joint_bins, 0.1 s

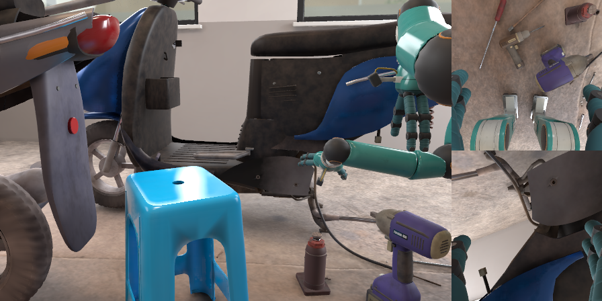R joints 60 5 11 89 -65 -95 12, 557 -404 329, 5 -88 -47, 95 -11 31, 126, tips 0 -75 146, 12 74 147, -12 74 147. L joints 117 41 -57 122 -95 109 14, 440 9 523, -1 0 -100, 0 -100 0, 126, tips 0 75 145, 12 -74 147, -12 -74 147. Torso joints 54. Camera 689 790 666, 16 -96 -23, -99 -16 0

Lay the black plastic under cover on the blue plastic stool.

128 127 129 130 126 129 126 255 128 128 128 128 128 128 128 128 128 128 127 129 129 128 129 129 255 128 128 128 128 128 128 128 128 128 121
